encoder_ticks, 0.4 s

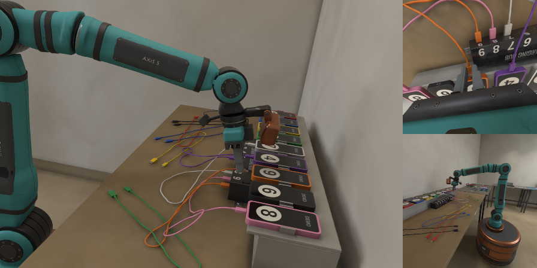R joints 3 -3 106 -3 62 13, 678 -41 118, 26 -6 -96, 25 97 0, 11. Camera 495 -807 513, 8 92 -37, 99 -5 10
2079,2013,3256,2009,2750,2196,11

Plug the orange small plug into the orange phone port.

2079,2018,3251,2009,2749,2196,0
